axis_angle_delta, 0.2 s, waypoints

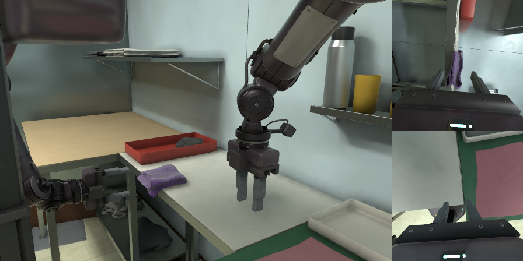R 316 -255 93, 0 0 -100, -23 -97 0, 42. L 259 172 13, 98 -18 -3, 3 0 100, 66. Base. Camera -168 -621 388, 65 72 -24, 74 -67 0

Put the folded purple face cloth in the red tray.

right position: 0.0 0.0 0.0
left position: 0.0 0.0 -0.3; rotation: 0.32 0.94 0.08 0.3
base: 0.0 0.0 0.0
